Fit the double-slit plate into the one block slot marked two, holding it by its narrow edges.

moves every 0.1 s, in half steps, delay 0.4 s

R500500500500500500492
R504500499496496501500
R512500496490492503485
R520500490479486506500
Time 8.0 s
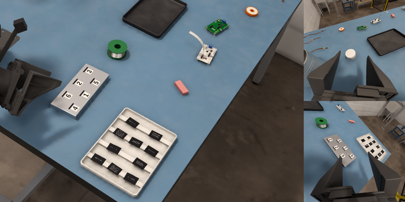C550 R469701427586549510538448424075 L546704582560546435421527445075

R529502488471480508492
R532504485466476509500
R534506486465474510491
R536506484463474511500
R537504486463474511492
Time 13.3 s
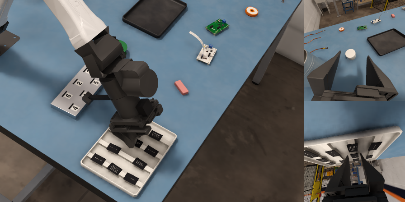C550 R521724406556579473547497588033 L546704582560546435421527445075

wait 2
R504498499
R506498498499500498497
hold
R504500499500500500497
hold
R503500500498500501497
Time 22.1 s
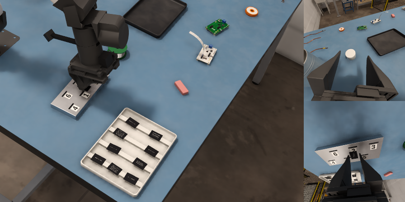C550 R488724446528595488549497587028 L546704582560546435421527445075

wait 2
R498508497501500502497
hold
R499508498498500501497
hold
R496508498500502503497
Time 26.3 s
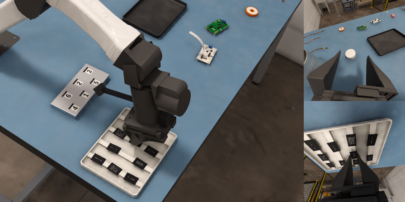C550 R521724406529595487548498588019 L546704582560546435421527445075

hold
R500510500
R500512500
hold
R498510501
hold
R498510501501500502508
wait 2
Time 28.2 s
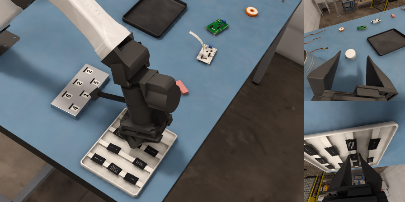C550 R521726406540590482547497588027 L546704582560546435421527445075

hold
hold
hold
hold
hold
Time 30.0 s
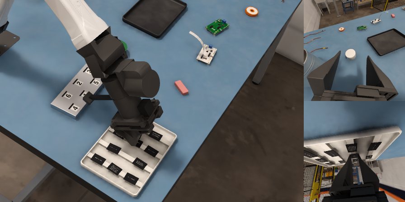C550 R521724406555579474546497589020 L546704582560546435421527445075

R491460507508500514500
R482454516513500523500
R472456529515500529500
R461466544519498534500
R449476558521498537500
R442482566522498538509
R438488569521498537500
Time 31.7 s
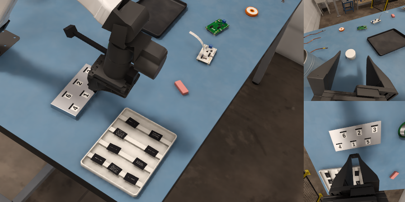C550 R491713438493599510546494589020 L546704582560546435421527445075

R480510520511498517500
R487506513507500512500
R492504509505500509500
R495504507504500505500
hold
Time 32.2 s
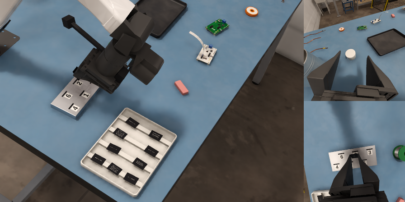C550 R481717449470593522546494589020 L546704582560546435421527445075

hold
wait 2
R495504504504498505500
R494508505505498509500
R494512505506496511500
R497512502506496508500
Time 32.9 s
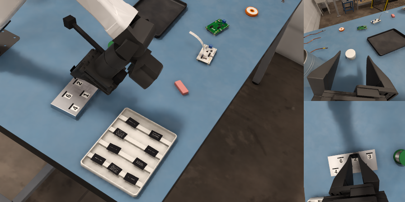C550 R480718451465590525546493589020 L546704582560546435421527445075

R498510501504498505500
R500510503
R501510502
hold
R498506501
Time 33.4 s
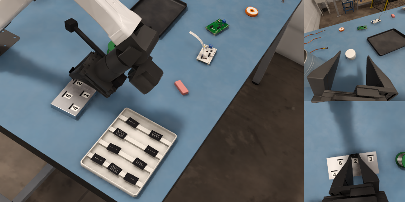C550 R479720451460588527545493589020 L546704582560546435421527445075

hold
hold
hold
hold
hold
hold
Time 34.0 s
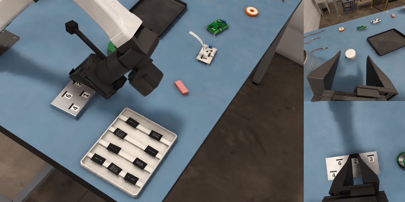C550 R479721451460587527545493589020 L546704582560546435421527445075

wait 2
R500508500501500502509
R499510498501500502509
R498512501500500500509
R498510501500500500509
R499508498500502500509
R499506498500502500509
R499506498500502500509
R498506497501502502509
R499506496501502502509
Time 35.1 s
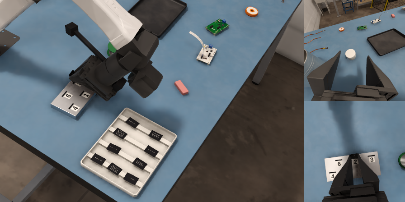C550 R478723451459587527545493589020 L546704582560546435421527445075

R499508496500502500509
R499508496500502500509
R499508496498500501509
R499508496498500501509
R499508496498500501509
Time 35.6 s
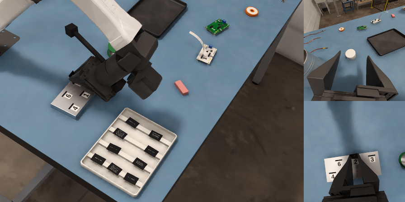C550 R478723451460587528546493589020 L546704582560546435421527445075

R499508496498500501509
R499508496498500501509
R499508496498500501509
R499508496498500501509
R499508496498500501509
R499508496498500501509
R499508496498500501509
R499508496498500501509
R499510496495498504509
R499510496491498505509
R502510493489498506509
R503510495488498507509
R507508492
R508508491491500502500
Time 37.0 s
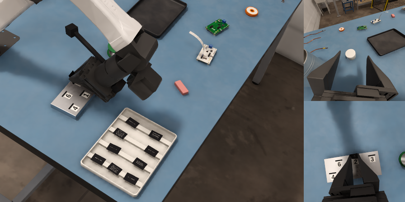C550 R479723451459587528546493588020 L546704582560546435421527445075

R511508491494500499509
R513508490496500498509
R516506488495498497509
R519508488493498495509
R519508488495500494509
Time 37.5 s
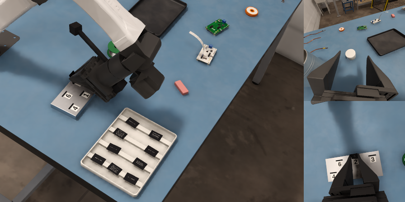C550 R479724451455586524547500588020 L546704582560546435421527445075

R518510491496500495509
R518512491495500494509
R519512488495500494509
R518514491495500494509
R518516491
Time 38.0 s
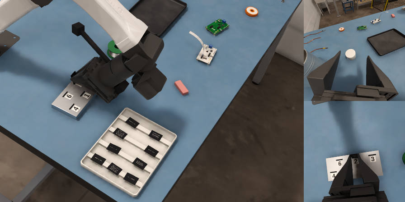C550 R480723451454586524547501588020 L546704582560546435421527445075

R514516492495500494509
R513518490
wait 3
R515516490
R519516488
hold
R519516488
R517516489495500491509
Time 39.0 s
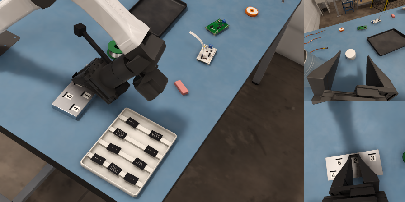C550 R480724450454585524547501588020 L546704582560546435421527445075

hold
R515518490495498494509
R511516491496498495509
R513516490
hold
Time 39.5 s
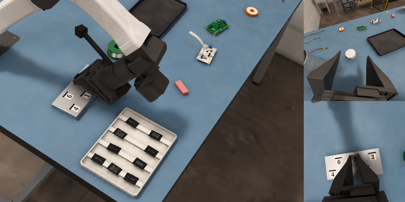C550 R481725450454586524548501588020 L546704582560546435421527445075

hold
R508510494496500495510
R504506499499500498513
R503504498
R502502496499500498509
R502488499497500492500
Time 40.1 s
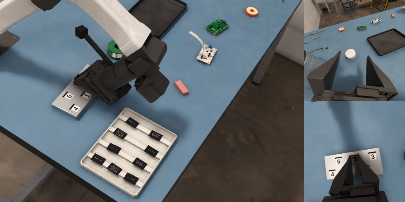C550 R481725450454586524547501588029 L546704582560546435421527445075

R500470500494500487518
R495442504489500476500
R489424506482500468515
R483418508482500464500
R480426510481500466500
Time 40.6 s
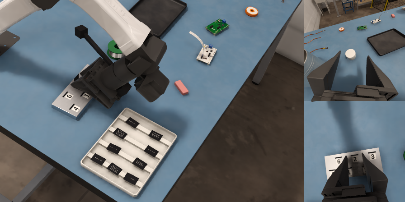C550 R481724450456587523548501588053 L546704582560546435421527445075

R482446509486500476500
R485464507491500482500
R492482503
R498492501
hold
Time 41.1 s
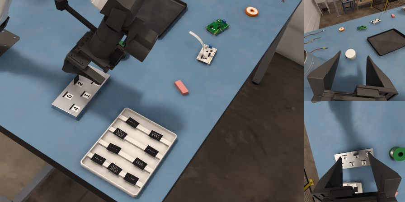C550 R478706452479597511548500588075 L546704582560546435421527445075

hold
hold
hold
hold
hold
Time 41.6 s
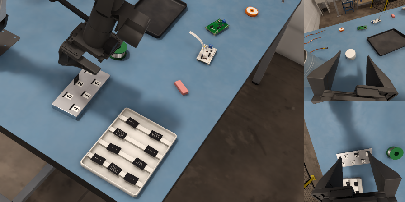C550 R477704452483598510548499588075 L546704582560546435421527445075

hold
hold
hold
hold
hold
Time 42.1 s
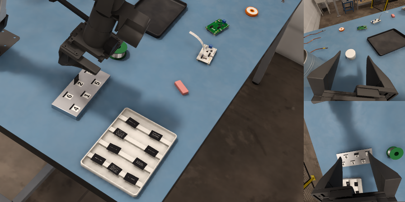C550 R477704452483598510548499588075 L546704582560546435421527445075

done
